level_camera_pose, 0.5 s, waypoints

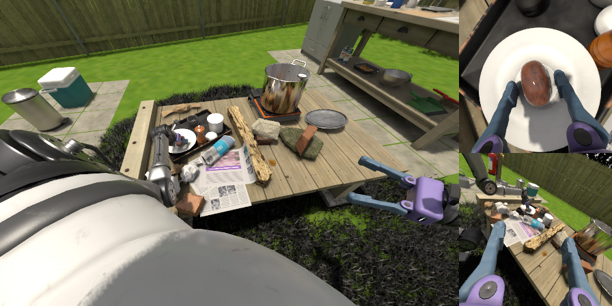R 313 323 188, -77 22 60, 59 -13 80, 100. L -295 648 632, 6 82 57, 99 0 -10, 65. Camera 693, 0 77 64, 100 0 0
R578581297423522560559487580100 L426662408506582557599500490065

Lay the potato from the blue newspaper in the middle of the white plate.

L425641398506582557599500490081
